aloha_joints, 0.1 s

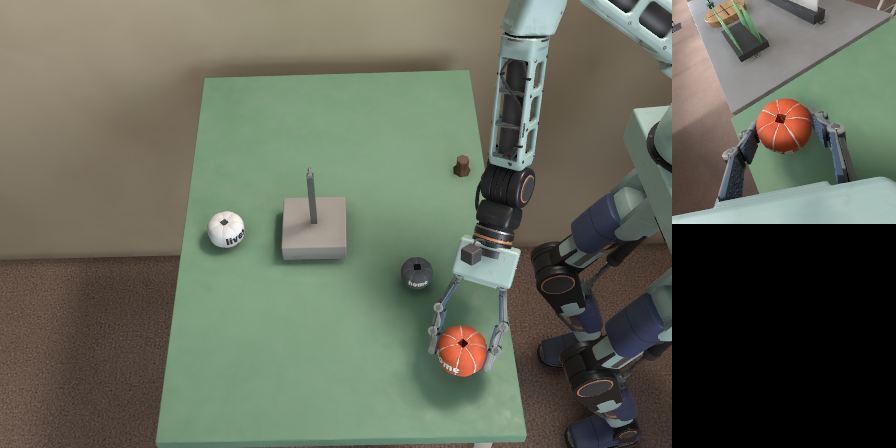R joints 19 49 36 129 -43 -22 -20, 467 271 865, 32 66 -68, 90 -44 0, 77. Torso joints 370. Camera 687 868 2030, -3 -60 -80, -100 9 -3
[0.335, 0.859, 0.637, 2.250, -0.744, -0.376, -0.345, 0.56, 0.370]

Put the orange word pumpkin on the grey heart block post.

[0.415, 0.736, 0.705, 2.275, -0.700, -0.334, -0.253, 0.48, 0.370]
